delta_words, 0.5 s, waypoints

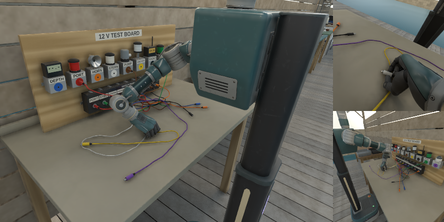R -48 560 860, 16 90 41, 93 1 -37, 2, tips 17 34 107, 18 59 109, 6 43 75, -10 41 66, -22 39 60. Base. Camera 557, 2 46 89, 100 -5 0

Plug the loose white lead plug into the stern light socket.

R left 1 down 1 away 1 tipaway 0 close 2t501510494i502489494m500500495r500500496l501500497 B500500500
